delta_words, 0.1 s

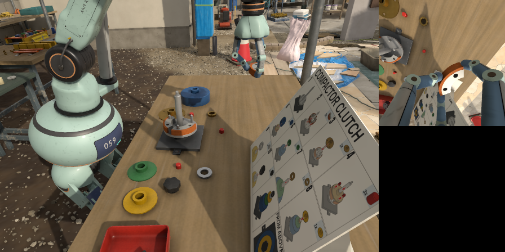R 166 260 742, 1 100 0, 97 -1 -24, 56, tips 0 -7 143, 46 23 147, -45 24 147. Base. Camera 480, -3 52 85, 100 6 0

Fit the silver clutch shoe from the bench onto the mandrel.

R up 1 cw 22 close 15t500509495i491492499m509492499
